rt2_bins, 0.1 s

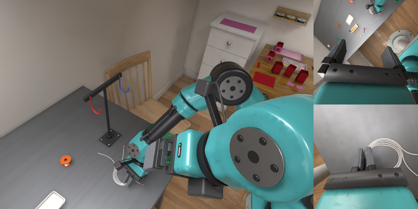R 642 -87 21, 24 49 -84, 90 -45 0, 8. L 471 92 536, 44 -25 -86, -88 -32 -35, 94. Camera 473 289 849, 17 -71 -69, -95 -31 9

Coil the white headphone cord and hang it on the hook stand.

0 128 128 128 128 128 128 244 128 128 128 128 128 128 0
